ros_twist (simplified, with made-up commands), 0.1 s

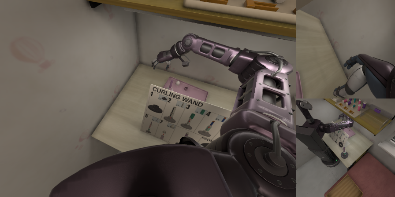R 542 -179 946, 23 3 -97, 23 97 9, 62, tips 12 1 104, 20 75 105, 5 76 105, -8 34 56, -18 33 51. Base. Camera 116 -16 1360, 49 -10 -87, -20 -98 0

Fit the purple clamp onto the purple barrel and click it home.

twist: {linear: {x: -0.066, y: -0.055, z: -0.037}, angular: {x: 0.16, y: 0.54, z: -0.88}}
gripper: {position: 0.040}
thumb: {thumb_x: 0.000, thumb_y: 0.036, thumb_z: 0.000}
index: {index_x: 0.000, index_y: -0.048, index_z: -0.004}
middle: {middle_x: 0.000, middle_y: -0.028, middle_z: 0.000}
ring: {ring_x: 0.000, ring_y: 0.000, ring_z: 0.000}
little: {little_x: 0.000, little_y: 0.000, little_z: 0.000}
cmd_vel: {linear: {x: 0.000, y: 0.000}, angular: {z: 0.00}}
